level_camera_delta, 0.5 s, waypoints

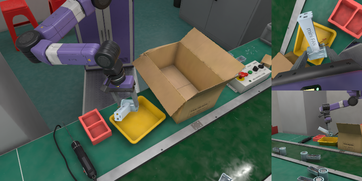R -32 678 521, 24 97 -6, -94 25 22, 67. Camera 802, 0 75 66, 100 0 0

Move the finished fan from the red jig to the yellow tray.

R559524506539532495494
